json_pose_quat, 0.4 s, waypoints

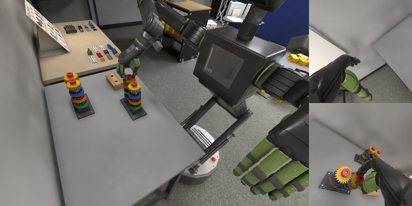R 454 -189 180, 0 0 -100, 98 -19 0, 17, tips 15 31 124, 23 59 124, 6 65 126, -10 40 64, -21 39 58. L 417 326 309, 0 0 -100, -100 0 0, 96, tips 15 12 123, 21 -106 124, 4 -106 125, -13 -107 122, -28 -104 102. Base. Camera 669 310 565, -42 -57 -71, -84 53 7
{"right": {"position": [0.454, -0.189, 0.180], "rotation": [0.002, 0.773, 0.635, 0.001], "gripper": 0.017, "thumb": [0.015, 0.031, 0.124], "index": [0.023, 0.059, 0.124], "middle": [0.006, 0.065, 0.126], "ring": [-0.010, 0.040, 0.064], "little": [-0.021, 0.039, 0.058]}, "left": {"position": [0.417, 0.326, 0.309], "rotation": [0.002, 0.707, -0.707, 0.000], "gripper": 0.096, "thumb": [0.015, 0.012, 0.123], "index": [0.021, -0.106, 0.124], "middle": [0.004, -0.106, 0.125], "ring": [-0.013, -0.107, 0.122], "little": [-0.028, -0.104, 0.102]}, "base": [0.000, 0.000, 0.000]}

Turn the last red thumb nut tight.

{"right": {"position": [0.457, -0.190, 0.180], "rotation": [0.003, 0.969, 0.247, 0.001], "gripper": 0.001, "thumb": [0.016, 0.042, 0.121], "index": [0.023, 0.055, 0.123], "middle": [0.005, 0.056, 0.123], "ring": [-0.010, 0.040, 0.061], "little": [-0.020, 0.040, 0.055]}, "left": {"position": [0.417, 0.327, 0.309]}}
